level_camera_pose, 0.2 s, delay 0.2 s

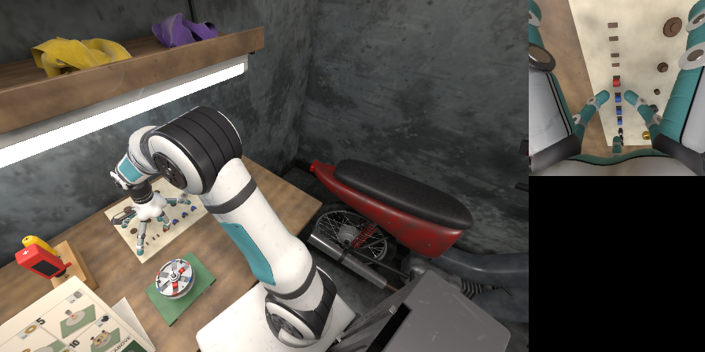R -376 669 416, 0 100 0, 15 0 99, 155, tips 0 -119 127, 111 -37 129, 12 16 146, -69 95 129, -19 -6 146. Base. Camera 730, 0 71 70, 100 0 0
R406667354500600500515500599155t500500500i500500500m500500500r500500500l500500500 B500500500

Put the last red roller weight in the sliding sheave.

R406675354500600500514500599154i500501500l500499500
